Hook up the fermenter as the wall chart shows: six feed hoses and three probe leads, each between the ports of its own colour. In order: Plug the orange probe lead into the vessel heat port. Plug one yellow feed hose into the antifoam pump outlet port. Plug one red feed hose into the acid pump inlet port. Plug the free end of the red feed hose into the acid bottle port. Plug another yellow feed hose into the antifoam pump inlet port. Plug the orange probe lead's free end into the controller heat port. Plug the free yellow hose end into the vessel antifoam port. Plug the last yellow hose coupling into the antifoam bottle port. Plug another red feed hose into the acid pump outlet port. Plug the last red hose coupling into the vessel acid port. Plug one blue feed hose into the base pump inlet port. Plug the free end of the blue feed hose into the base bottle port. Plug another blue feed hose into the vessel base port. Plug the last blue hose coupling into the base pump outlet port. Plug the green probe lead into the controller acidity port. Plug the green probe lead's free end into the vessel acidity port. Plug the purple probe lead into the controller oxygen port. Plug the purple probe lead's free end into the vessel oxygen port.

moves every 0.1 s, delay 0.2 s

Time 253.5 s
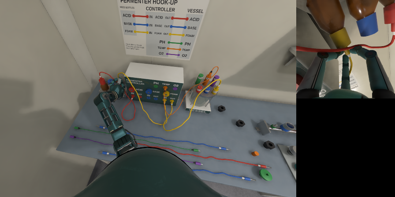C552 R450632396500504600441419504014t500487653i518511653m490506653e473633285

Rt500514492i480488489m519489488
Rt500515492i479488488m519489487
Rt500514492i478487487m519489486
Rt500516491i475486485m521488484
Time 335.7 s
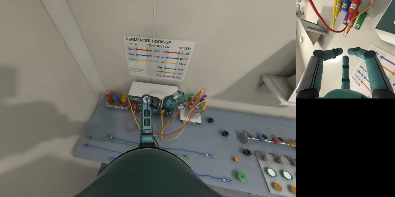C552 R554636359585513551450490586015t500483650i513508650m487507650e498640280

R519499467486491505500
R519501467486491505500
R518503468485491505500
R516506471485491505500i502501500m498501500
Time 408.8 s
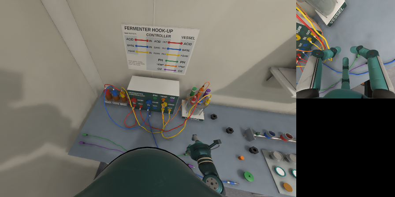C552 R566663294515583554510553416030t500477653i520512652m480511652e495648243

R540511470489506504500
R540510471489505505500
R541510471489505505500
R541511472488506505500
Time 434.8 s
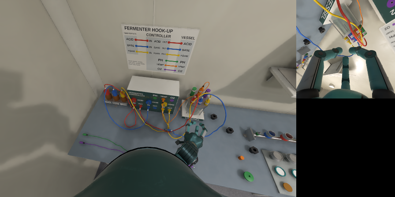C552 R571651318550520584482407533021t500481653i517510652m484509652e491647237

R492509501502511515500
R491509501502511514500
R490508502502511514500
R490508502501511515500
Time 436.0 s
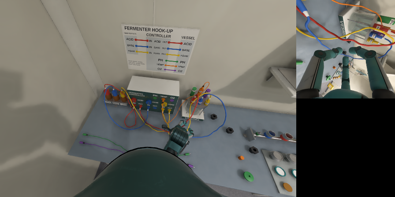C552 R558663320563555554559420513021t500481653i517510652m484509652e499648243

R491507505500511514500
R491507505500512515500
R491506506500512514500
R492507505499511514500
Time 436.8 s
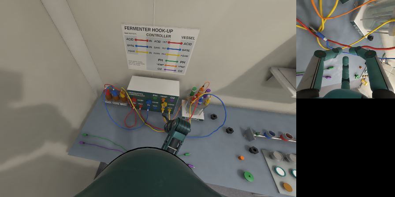C552 R549670324549581533587453486021t500481653i517510652m484509652e505647253

R497509503497511514500
R499510503496510515500
R500511501496510515500
R501512500495510515500
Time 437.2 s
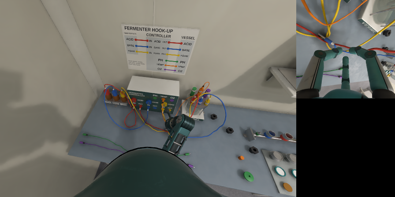C552 R547674325535591522592472472021t500481653i517510652m484509652e509646258

R503513499495509515500
R504514496494508515500
R504514495494508514500
R504512495495506512500
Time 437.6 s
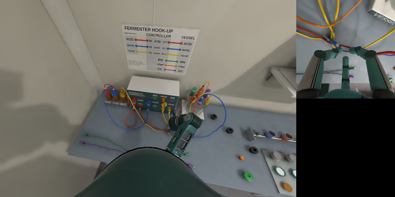C552 R546680325515598512591491459021t500481653i517510652m484509652e515644263

R503510495496504510500
R502506496498502506500
hold
hold
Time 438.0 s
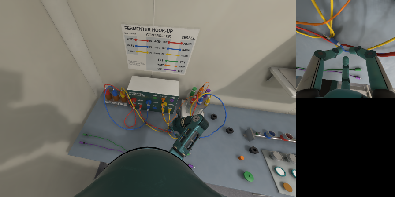C552 R548685322497600503587504451021t500481653i517510652m484509652e520642265

hold
hold
hold
R500501498507501501500t500497500i502501500m498501500
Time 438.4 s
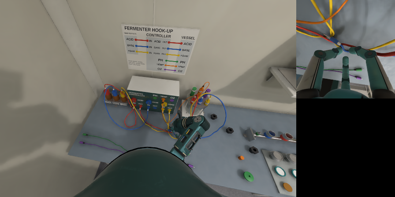C552 R548686322495600503587506451021t500481653i517510652m484509652e521642265

R499502496513501502500
R498502495515500502500t500498500
R498501495516500502500i501501500
R498501495515501502500
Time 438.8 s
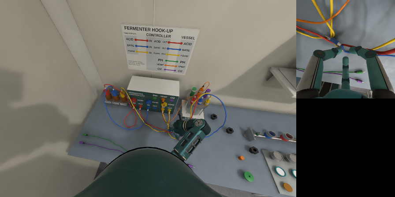C552 R547686321494599512586512451024t500479653i518510652m483510652e519643261

R499501497513501502500
R499501499508500501500
hold
R500500500i499500500
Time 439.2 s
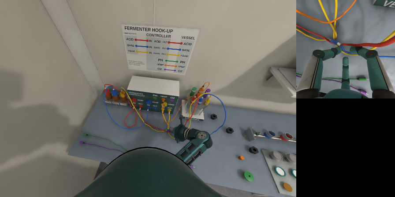C552 R547687320491594532586524454026t500479653i519511652m482510652e514646254

hold
hold
hold
R497505502
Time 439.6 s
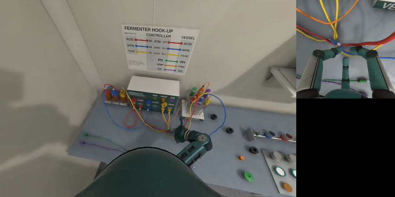C552 R547687320491593537585526455026t500479653i519511652m482510652e513646253

R494510505499500501500
R494511505
R497508504
R499505501
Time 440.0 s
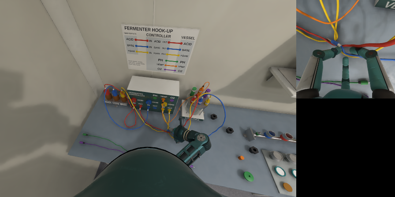C552 R546688321491593536585526455026t500479653i518511652m482510652e513646254

hold
hold
Rt500503500i498499500m502499500
Rt500505500i496498500m504498500
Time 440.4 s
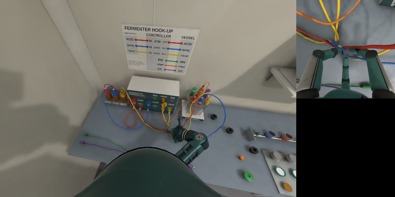C552 R545691322490593536585526455026t500479653i518511652m482510652e513646254

Rt500505500i496498500
Rt500505500i496498500m504498500
Rt500505500i496498500m504498500
Rt500505500i496498500m504498500
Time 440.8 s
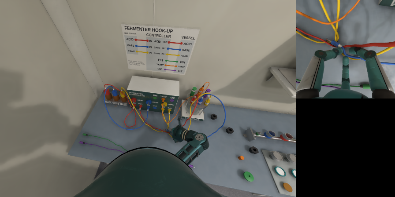C552 R545691322490593536585527455019t500483653i515509652m485509652e513646254

Rt500506500i496497500m505497500
Rt500506500i496497500m505497500
Rt500506500i495497500m505497500
Rt500507499i495497500m506496499
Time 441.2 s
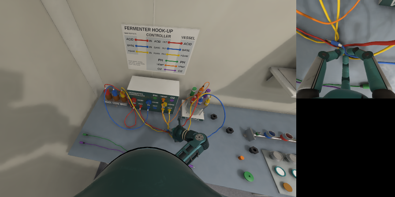C552 R545691322490593536585527455009t500488653i511506653m488507653e513646254

Rt500508499i495497500m507496499
Rt500508498i494497499m508495498
Rt500503498i493496498m505497497
Rt500509496i491495495m511494494
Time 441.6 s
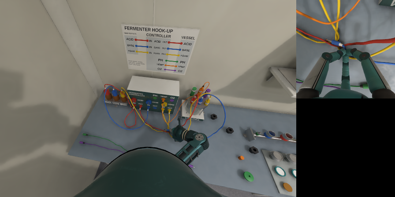C552 R545691322490593536585527455002t500493654i508504654m490506655e513646254

Rt500517491i481489487m521488486
Rt500524486i472484478m530483478
Rt500524484i470482475m530483476
hold
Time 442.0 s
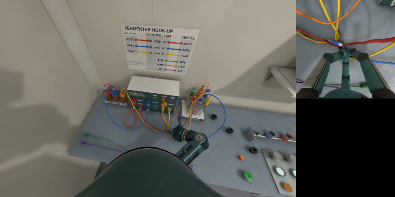C552 R545691322490593536585527455000t500495654i507504655m492505654e513646254

R500499500
R500494500
R500488500
R499481495
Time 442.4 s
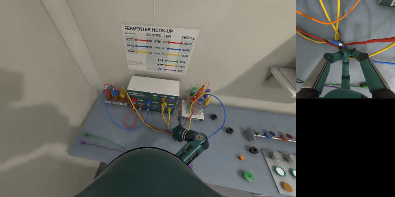C552 R545691322490593536585526455000t500496654i507504655m493504654e513646254

R497477489
R492476482
R488479479
R491487486
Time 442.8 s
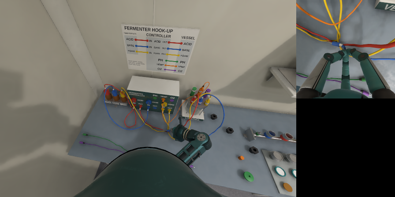C552 R544683320490593536585526455000t500496654i507504655m493504654e512646253

hold
hold
hold
hold
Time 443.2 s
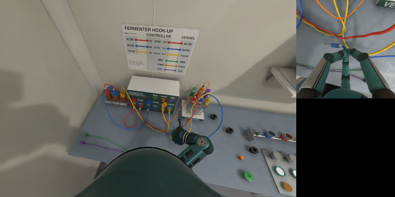C552 R541677314490593536585526455000t500496654i507504655m493504654e509647250

hold
hold
hold
hold
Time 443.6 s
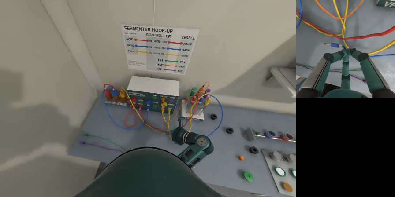C552 R541677314490593536585527455000t500496654i507504655m493504654e509647250

hold
hold
hold
R494498502502496496500
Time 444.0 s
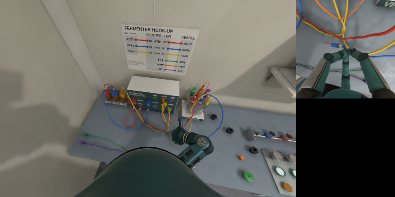C552 R541677314490593536585526455000t500496654i507504655m493504654e509647250

R488496504503493493500
R482494505503490490500
R481494506504489488500
R480495505505488488500
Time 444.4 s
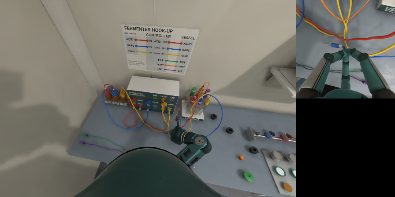C552 R539677315492593537588524459000t500496654i507504655m493504654e507647249

R481496504505487488500
R482497503504486488500
R484498502504487488500
R485499501504487488500
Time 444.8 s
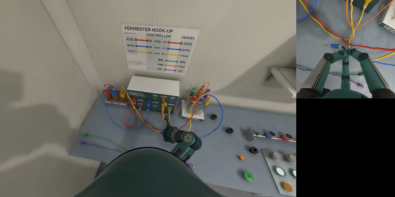C552 R530674317503590543597507478000t500496654i507504655m494504654e501648246

R485500500504486488500
R486500500504486489500
R488500499503486489500
R489500499502486488500
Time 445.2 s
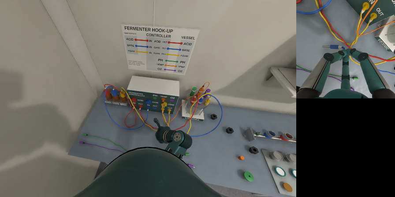C552 R524674318510587549600491496000t500496654i507504655m494504654e497648241

R489501499502486488500
R490501499503486489500
R491501498503486489500
R492500498502486488500
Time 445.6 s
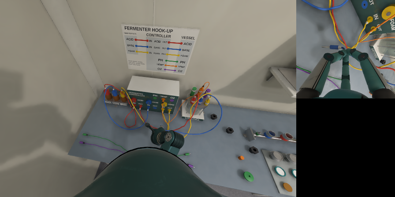C552 R518674318514582556594471519000t500496654i507504655m494504654e495647237

R492500498501486488500
R492500498501486489500
R493500499501486489500
R494500498501486488500
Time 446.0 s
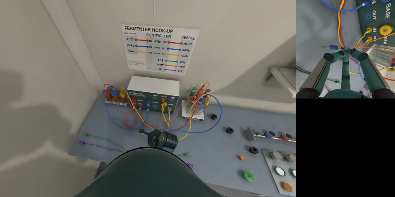C552 R515674317516578561583456535000t500496654i507504654m494504654e494647233

R494499498501486488500
R494499499501486489500
R494499499501485489500
R495498499501485489500
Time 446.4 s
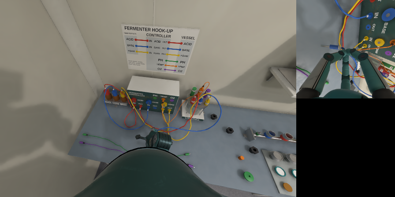C552 R512674317515573566562441551000t500496654i507504654m494504654e494646230

R495498499501486489500
R495498499500486488500
R495497499500486488500
R495497500500485489500
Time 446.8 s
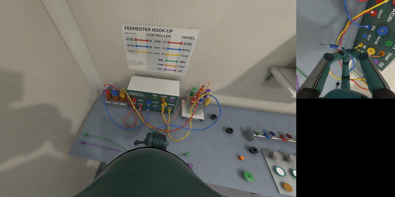C552 R509673316512570570538431562000t500496654i507504654m494504654e495646227

R496497500500485489500
R496496501500486489500
R495496501500486489500
R495496501500485488500
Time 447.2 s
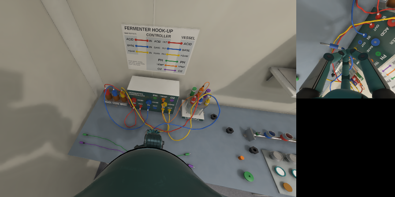C552 R507672316508568573511427567000t500496654i507504654m494504654e497646226

R495495501500486488500
R495495501500486489500
R495495502500485489500
R495495502500485489500
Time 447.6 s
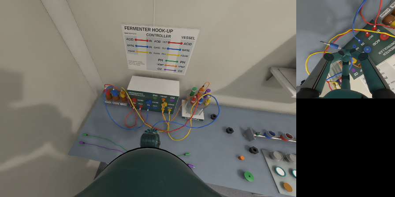C552 R505670317503567574483428567000t500496654i507504654m494504654e499646226

R495495503500486489500
R494496503500486488500
R494496503499486488500
R494496504499486488500
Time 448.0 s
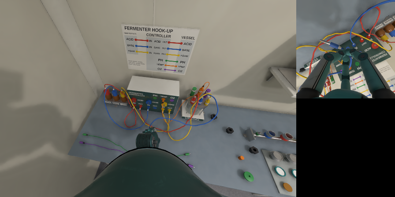C552 R502668318498567574456433560000t500496654i507504654m494504654e500646227

R494496504499486489500
R494497504499486489500
R494497504499486488500
R494497505498486488500
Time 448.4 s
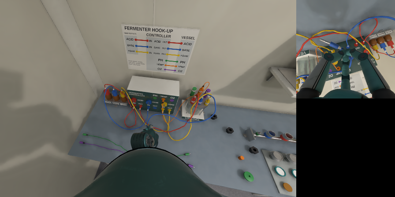C552 R499666319494569572433444549000t500496654i506504654m494504654e502646229

R494498505498486488500
R494499506498486488500
R495500506498486488500
R495500506498486488500
